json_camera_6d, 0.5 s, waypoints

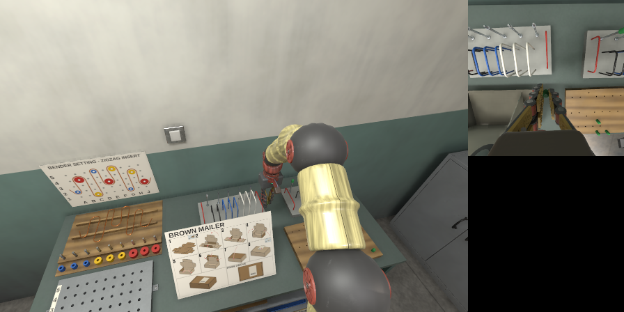R 154 208 1034, 1 75 66, 97 -17 18, 11. Base. Camera 1897, 0 -74 -67
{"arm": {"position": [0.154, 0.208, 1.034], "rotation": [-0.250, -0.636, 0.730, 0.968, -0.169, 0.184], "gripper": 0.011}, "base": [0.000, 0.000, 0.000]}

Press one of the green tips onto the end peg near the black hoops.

{"arm": {"position": [-0.028, 0.152, 1.095], "rotation": [-0.250, -0.642, 0.725, 0.968, -0.166, 0.186], "gripper": 0.000}, "base": [0.000, 0.000, 0.000]}
